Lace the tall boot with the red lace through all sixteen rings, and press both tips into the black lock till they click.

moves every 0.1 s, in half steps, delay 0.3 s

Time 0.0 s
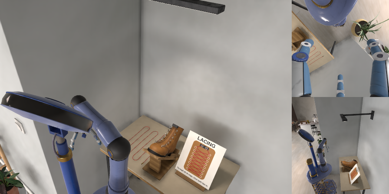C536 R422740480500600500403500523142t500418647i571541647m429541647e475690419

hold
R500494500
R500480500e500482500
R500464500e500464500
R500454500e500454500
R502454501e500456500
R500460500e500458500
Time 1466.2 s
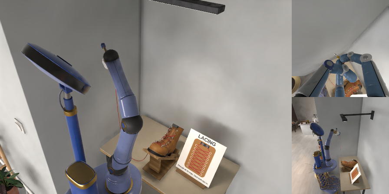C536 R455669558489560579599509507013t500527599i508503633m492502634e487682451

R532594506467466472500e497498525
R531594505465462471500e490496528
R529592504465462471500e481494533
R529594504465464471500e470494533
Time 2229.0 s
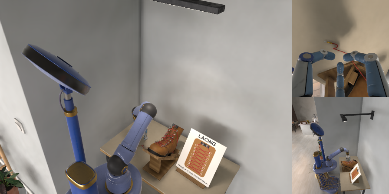C536 R502830575520598496598480501020t500479633i514508633m486508633e508719517

R495518498501494507500t500502500i500499500m501500500
R495516498501494507500i501500500
R493516497501494507500i501501501
R493516497500494509500
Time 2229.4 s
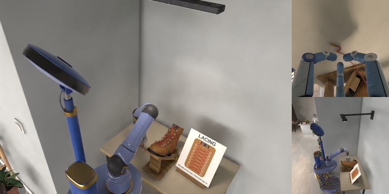C536 R501833575515599497599485506015t500483632i513507632m488507632e510721516

R495516498500494509500
R495516496501494507500
R494516495501494507500m499500500
R493516497501494507500
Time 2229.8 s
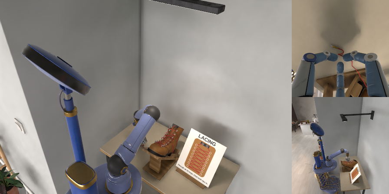C536 R499837574509600498599491510016t500484633i514508633m487508632e513723516

R495518498501494507500
R493518497501494507500
R493516497500494509500
R493514497501494507500
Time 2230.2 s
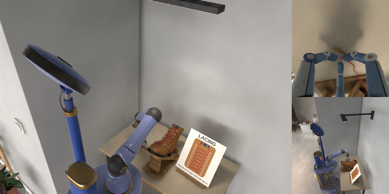C536 R498841574504600499599496515016t500484633i514508633m486508632e516726516

R497508497
hold
R500500500499500502500
hold
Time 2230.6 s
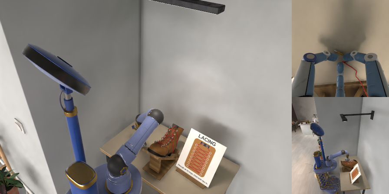C536 R496844573500600500598500518016t500484633i514508633m486508632e518728515

hold
Rt500504503
hold
Rt500509497
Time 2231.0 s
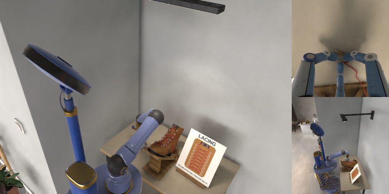C536 R496844573499600500598501518016t500484633i514508633m486508632e518729515

Rt500510495
Rt500510495
Rt500510494
Rt500509494
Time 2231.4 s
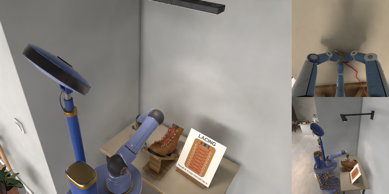C536 R496844573499600500598501518009t500494631i514508633m486508632e518729515

Rt500509494
Rt500509493
Rt500508493
Rt500508492
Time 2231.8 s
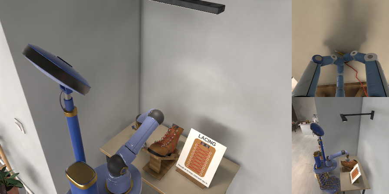C536 R496844573499600500598501518009t500505625i514508633m486508632e518729515

Rt500508492
R500502500t500507492
R501508503t500507492
R499516506t500507491
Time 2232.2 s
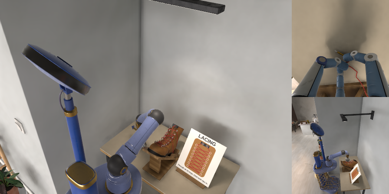C536 R496844573499600500598501518015t500514616i514508633m486508632e518729515

R499518506t500506491
R499514502t500506491e491504509
R500508500t500505493e493500506
hold
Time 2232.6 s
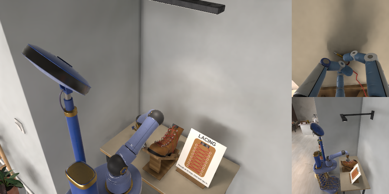C536 R496846574499600499598501518020t500523606i514508633m486508632e518731517

R500500500t500502499
Rt500501501
hold
Rt500499499
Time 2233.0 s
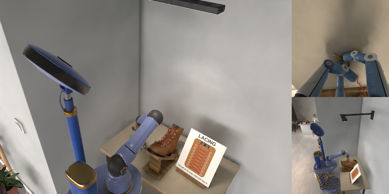C536 R496848574499600500598501518024t500528600i514508633m486508632e517731517

R500502500t500499499
hold
R500504500t500499498
Rt500500499
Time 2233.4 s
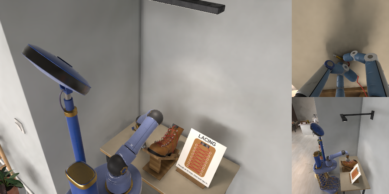C536 R496848574499600500598501518024t500527599i514508633m486508632e517731518

R501502498
R501502498
R500504500t500500501
R500504500t500501502
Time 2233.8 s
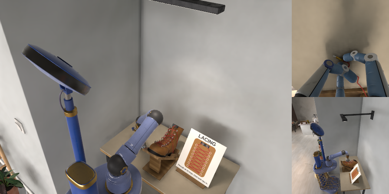C536 R496848574499600500598501518023t500527598i514508633m486508632e517732518

R500500500
Rt500500498
Rt500499499
hold
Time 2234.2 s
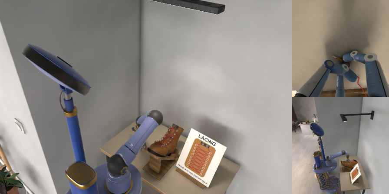C536 R496849574499600500598501518024t500528600i513508632m486508632e517732518

Rt500499499
Rt500500499
hold
Rt500500501
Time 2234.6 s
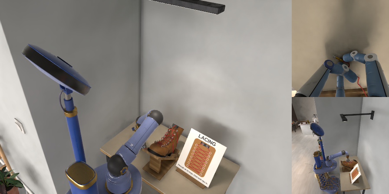C536 R496849574499600500598501518023t500527599i513508632m486508632e517732518

R500498500501500498500
R498498499t500501502
Rt500501501
Rt500500498
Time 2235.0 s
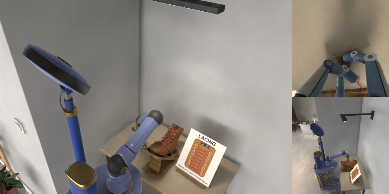C536 R497849574500600500598500518023t500527598i514508633m486508632e517731518

Rt500499499
Rt500499499
Rt500499499
Rt500500499i497498501m504498501
Rt500501500
Rt500501501i496497500
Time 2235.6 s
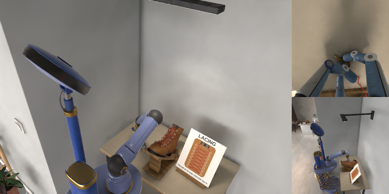C536 R496849574500600500598500518023t500527598i514508633m486508632e517731518

Rt500501502i496497500m505498499
Rt500500502i496497499m505497498
Ri495497498m505497498
Rt500499499i494497497m505497498
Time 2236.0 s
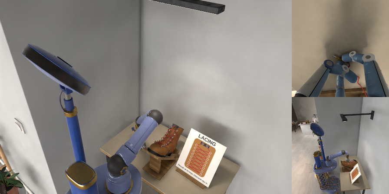C536 R496849574500600500598500518017t500528598i510506633m490506633e517731518

Ri494498497m505498497
Ri495499497
Rt500500499
hold
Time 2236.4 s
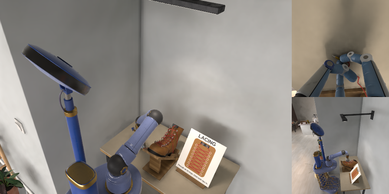C536 R496849574500600500598500518013t500527598i508503633m492503633e517731518

hold
R500496500t500500501m506499497
R500492500
R500488500
R500484500
R502482501
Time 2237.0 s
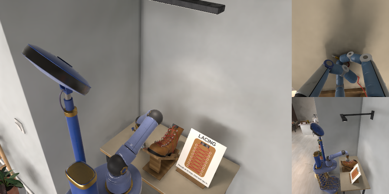C536 R496848574500600500598500518013t500527598i508503633m492503633e517731518

R504482500
R504484500
R502484501
hold
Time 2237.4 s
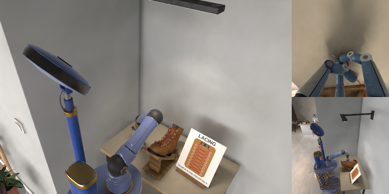C536 R496845574500600500598500518013t500527599i508503633m492503633e517729516

R500496500
hold
hold
hold
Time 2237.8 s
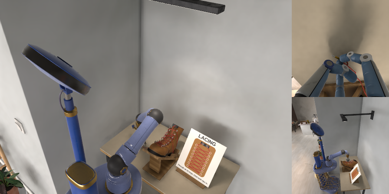C536 R497842574500600500598500518013t500527599i508503633m492503633e517728516

hold
hold
hold
hold
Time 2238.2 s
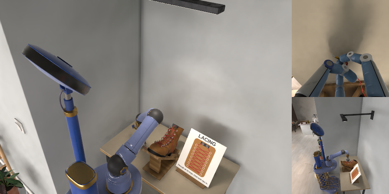C536 R497842574500600500598500518013t500527599i508503633m492503633e517728516

hold
hold
R501478498501506492500
R503456497504510482500
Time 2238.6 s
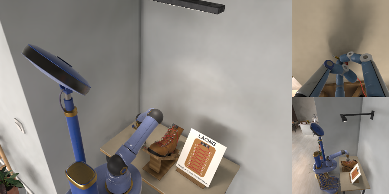C536 R497842574500600500598500518013t500527599i508503633m492503633e517728516

R502444496504512477500
R503440497504514476500
R505438498504516476500
R507438494503516473500
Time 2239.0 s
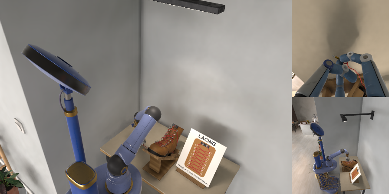C536 R498833574512599502599487511013t500527599i508503633m492503633e511720515

R510440493505518469500
R512440492506520463500
R515442491506522461500
R518444490507524459500
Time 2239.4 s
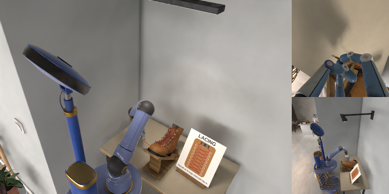C536 R500820572533594503594467497013t500527599i508503633m492503633e500709513

R520444489505524459500
R520444489505524459500
R518444489505524459500
R519444491505522459500
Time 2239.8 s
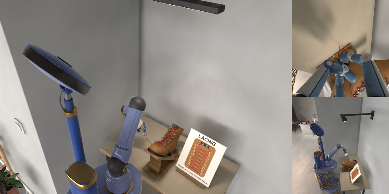C536 R504809570555583500582446482013t500527599i508503633m492503633e489703513

R519446491505522459500
R522446490507524459500
R523448488508524458500
R525448487506524457500
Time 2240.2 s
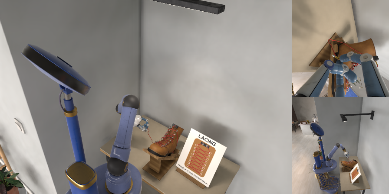C536 R509797568576565493559427466013t500527599i508503633m492503633e481703515

R530452487504524456500
R534456487506524457500
R538458484506524457500
R540462483506524457500
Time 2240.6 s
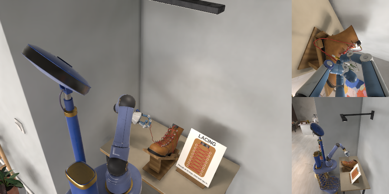C536 R515784565590537479524415453013t500527599i508503633m492503633e476706519

R543464482506526457500e482532529
R545464483506526457500e471534531
R543466482506524457500e469538530
R545470483505522459500e473540530
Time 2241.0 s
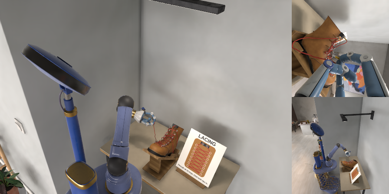C536 R524774560592511463489416447013t500527599i508503633m492503633e474711524

R540478483504516471500e478528521
R533486486502508486500e482512510
R529490484e484502502
R527494484e486496496
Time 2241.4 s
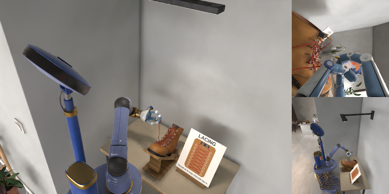C536 R532769557587492451463424447013t500527599i508503633m492503633e468718529

R526496485e497494497
R528498486
R528500486
R528498486
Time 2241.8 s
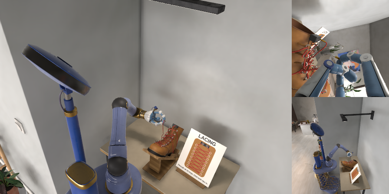C536 R538767554586490450460425448013t500527599i508503633m492503633e466718529

R526498485
R524500486
R514500493
hold
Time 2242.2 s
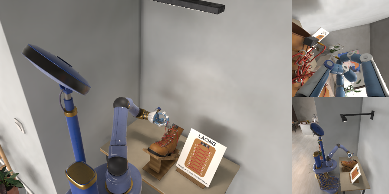C536 R544767551586490450460425448013t500527599i508503633m492503633e469717528

hold
hold
R505508504
R508516510501498503500
R509518513503496503500
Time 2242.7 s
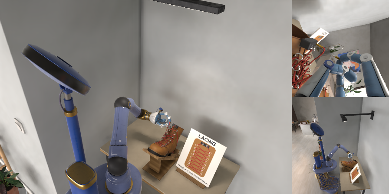C536 R546767550586490450460425447013t500527599i508503633m492503633e469716528

R508518510503496503500
R508518510
R508516510501496503500
R506510507
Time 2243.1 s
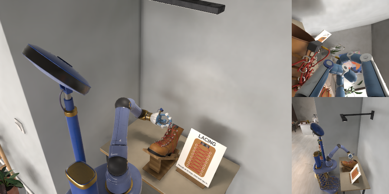C536 R548771552587492451463425446013t500527599i508503633m492503633e471719530

hold
hold
hold
hold
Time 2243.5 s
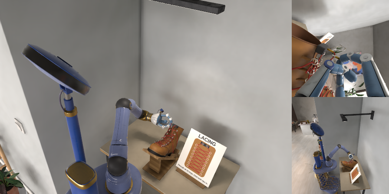C536 R549773554588493453464425445013t500527599i508503633m492503633e471720531

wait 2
R503502503
R505506504
R505508504
R504508506
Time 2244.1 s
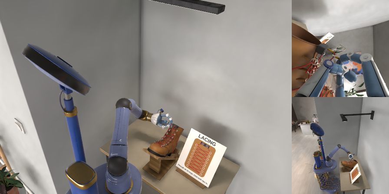C536 R549773554588493453464425445013t500527599i508503633m492503633e471720531

R504510506
R504508506
R503504503
hold
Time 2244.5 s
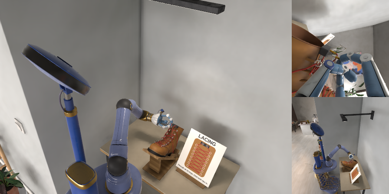C536 R550775555588493452464425445013t500527599i508503633m492503633e472723532

hold
hold
hold
R502502501
hold
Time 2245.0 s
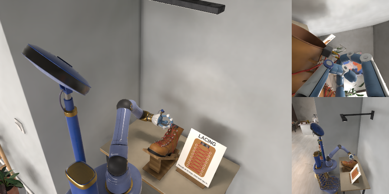C536 R551776556588493453464425445013t500527599i508503633m492503633e472723532

R502502501
R502502501
R501502503
R501502503
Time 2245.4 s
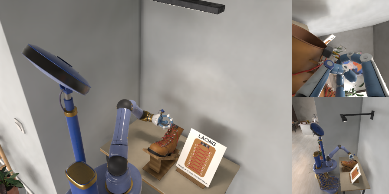C536 R551776556588493453464425445013t500527599i508503633m492503633e472724533

R502502501
R502502501
R500500500
hold
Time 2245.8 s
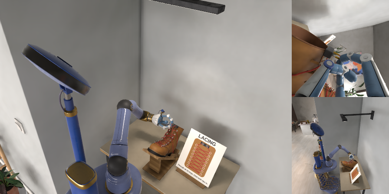C536 R551777556588493453464425445013t500527599i508503633m492503633e473724533

hold
hold
hold
hold
R500498500500502500500
